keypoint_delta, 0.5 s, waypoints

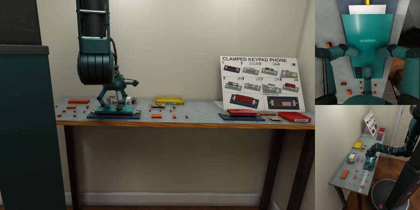R -180 268 847, 0 100 1, -49 1 -87, 44, tips 0 -30 136, 26 15 136, -26 15 136. Base. Camera 296, 1 28 96, 100 -3 0

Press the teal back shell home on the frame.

R500516498498499495502499503t500501500i499499500m501499500 B500500500
